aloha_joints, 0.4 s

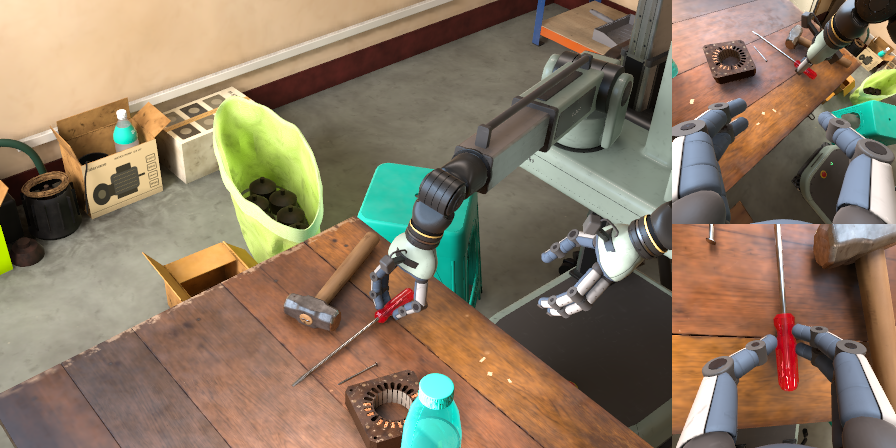R joints -18 98 226 -12 -85 100, 726 0 23, 28 -12 -95, 12 -98 16, 17, tips 0 -16 144, 12 17 146, -12 20 146. L joints 25 111 125 47 -96 36, 618 238 194, 44 -59 -67, -70 -70 16, 79, tips 0 48 145, 12 -49 147, -12 -49 147. Torso joints 411. Camera 1508 864 1112, -48 -63 -62, -79 61 0
[0.431, 1.944, 0.125, 0.814, -1.678, 0.628, 0.63, 0.000, 0.048, 0.145, 0.012, -0.049, 0.147, -0.012, -0.049, 0.147, -0.317, 1.718, 0.226, -0.204, -1.483, 1.741, 0.14, 0.000, -0.016, 0.144, 0.012, 0.017, 0.146, -0.012, 0.020, 0.146, 0.411]

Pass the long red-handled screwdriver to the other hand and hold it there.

[0.314, 1.946, 0.145, 0.745, -1.644, 0.945, 0.39, 0.000, 0.033, 0.145, 0.012, -0.029, 0.146, -0.012, -0.029, 0.146, -0.270, 1.794, 0.223, -0.066, -1.521, 1.676, 0.02, 0.000, 0.011, 0.130, 0.012, -0.006, 0.136, -0.012, -0.004, 0.136, 0.411]
